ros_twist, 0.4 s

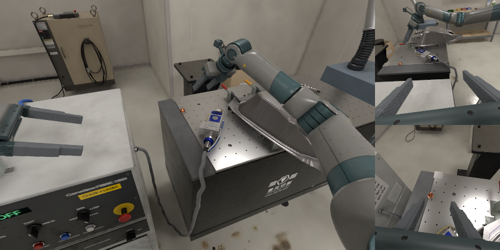R 834 -361 174, 59 21 -78, 12 -98 -18, 65. L 567 116 260, 5 -88 -47, -100 -8 4, 128. Camera 136 -30 579, 72 -27 -64, -35 -94 0

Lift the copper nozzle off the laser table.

right_twist: {linear: {x: 0.105, y: 0.126, z: -0.122}, angular: {x: -0.30, y: 0.46, z: -0.26}}
right_gripper: {position: 0.062}
left_twist: {linear: {x: 0.000, y: 0.002, z: 0.000}, angular: {x: 0.00, y: 0.00, z: 0.00}}
left_gripper: {position: 0.128}
